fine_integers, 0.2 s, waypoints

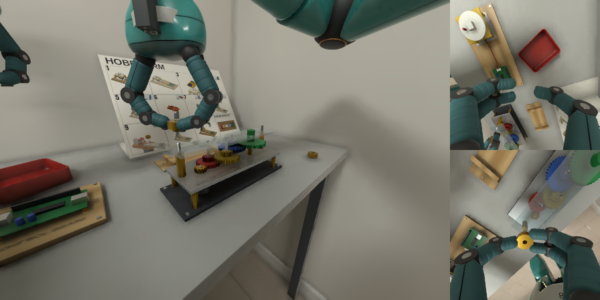R 395 -60 895, 0 0 -100, -51 -86 0, 15, tips 0 -19 129, 12 14 131, -12 13 131. L 507 160 952, 0 0 -100, 100 -9 0, 26, tips 0 22 129, 12 -21 131, -12 -21 131. Base. Camera 179 -37 940, 86 -38 -34, -40 -91 0
39529,-6007,89545,30306,-8229,37,1509,0,-1859,12933,1152,1381,13059,-1151,1339,13059,50745,15960,95226,23170,21214,-19,2563,0,2183,12948,1151,-2080,13066,-1152,-2098,13073,0,0,0

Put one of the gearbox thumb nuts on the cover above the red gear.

39480,-5866,89545,30381,-8268,39,40,0,-1201,12682,1152,840,12856,-1152,801,12828,50722,15946,95265,23166,21211,-19,2602,0,2175,12950,1152,-2091,13058,-1152,-2136,13062,-24,1,1
